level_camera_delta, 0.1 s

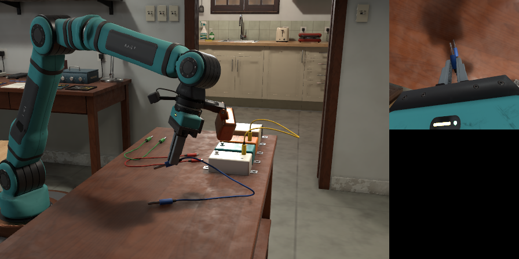R -51 330 941, -27 96 -8, -26 0 97, 12. Camera 452, 0 26 96, 100 0 0

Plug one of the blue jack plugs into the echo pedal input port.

R499485559506498479488
